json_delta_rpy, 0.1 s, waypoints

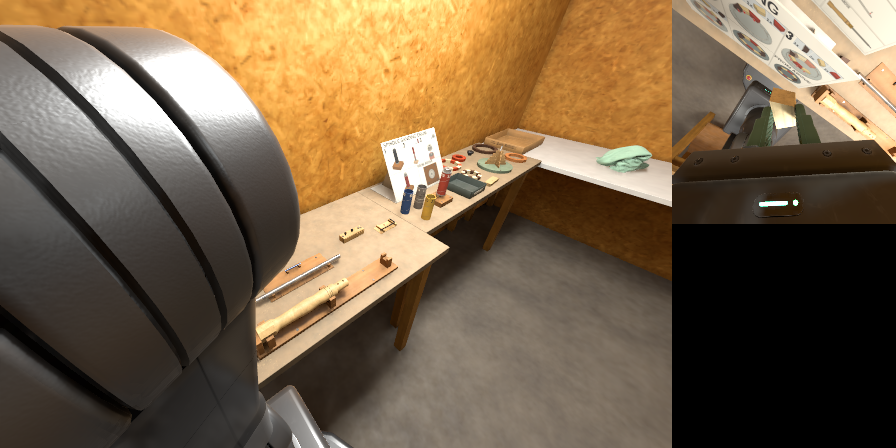R 327 56 357, -9 1 -100, 66 -75 -7, 28. Base. Camera -102 -53 689, 63 -49 -60, -61 -79 0

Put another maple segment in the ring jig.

{"arm": {"position": {"x": -9.3, "y": 53.8, "z": 0.1}, "rotation": {"roll": -1.0, "pitch": -0.4, "yaw": 7.0}, "grip": 0.00}, "base": {"forward": 0.0, "left": 0.1, "turn_left": 0.0}}
